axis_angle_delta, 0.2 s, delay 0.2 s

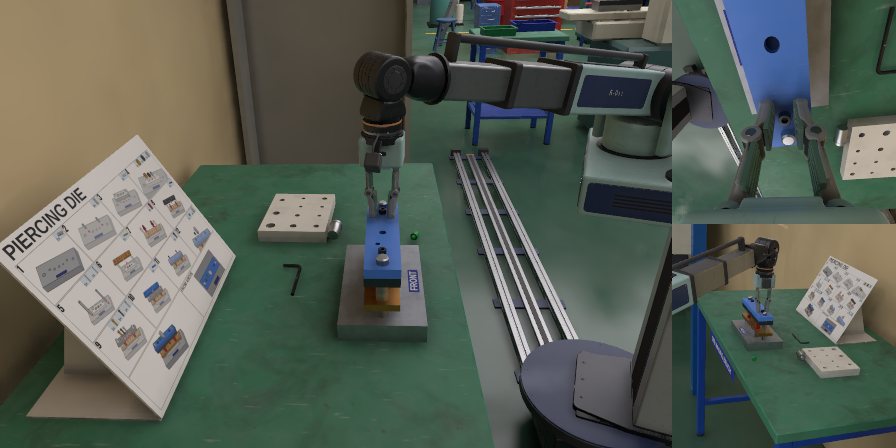R 466 562 146, 0 0 -100, 97 24 0, 19. Base. Camera 175 1352 556, 39 -80 -46, -91 -42 -4

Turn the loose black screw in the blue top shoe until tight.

position: -0.6 -0.5 0.0; rotation: 0.00 0.00 1.00 61.3
base: 0.0 0.0 0.0
